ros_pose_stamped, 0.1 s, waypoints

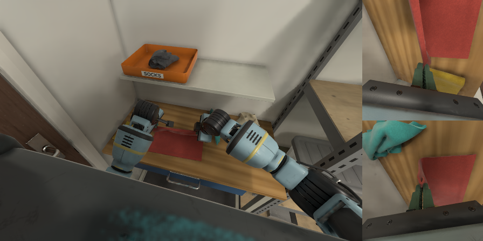R 523 52 902, 42 30 -85, -89 -6 -46, 5. L 507 265 906, 44 15 -89, -87 32 -38, 3. Base. Head 15 47. Camera 85 21 1443, 66 18 -73, 26 -97 0
right_pose: {position: {x: 0.5226, y: 0.0517, z: 0.9016}, orientation: {x: -0.725, y: 0.633, z: -0.063, w: 0.263}}
right_gripper: {position: 0.0045}
left_pose: {position: {x: 0.5066, y: 0.2647, z: 0.9055}, orientation: {x: -0.578, y: 0.780, z: -0.073, w: 0.228}}
left_gripper: {position: 0.0034}
base: {forward: 0.0000, left: 0.0000, turn_left: 0.000}
head: {pan: 0.261, tilt: 0.822}

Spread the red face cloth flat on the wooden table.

right_pose: {position: {x: 0.4942, y: 0.0499, z: 0.8780}, orientation: {x: -0.736, y: 0.637, z: -0.028, w: 0.230}}
right_gripper: {position: 0.0047}
left_pose: {position: {x: 0.4731, y: 0.2628, z: 0.8821}, orientation: {x: -0.590, y: 0.782, z: -0.031, w: 0.198}}
left_gripper: {position: 0.0042}
